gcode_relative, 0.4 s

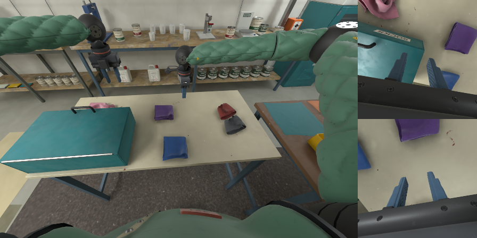R 727 -84 182, 0 0 -100, 100 1 0, 40. L 717 266 294, 0 1 -100, 6 -100 -1, 40. Base. Head -5 48. Camera 136 -6 626, 66 -6 -75, -9 -100 0

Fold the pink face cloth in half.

T2 G91 G1 X6.0 Y9.5 Z-3.0 A0.0 B0.1 C1.0 S40.3
